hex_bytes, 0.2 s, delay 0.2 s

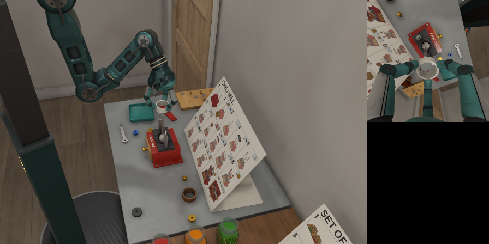R -55 791 973, -1 100 2, -74 -2 67, 44, tips 0 -31 152, 26 15 152, -26 15 152. Base. Camera 1025, 2 67 74, 100 -3 0

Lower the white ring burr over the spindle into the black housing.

7FE7FD9C4800800800CD2800800800800800800800800800800800800
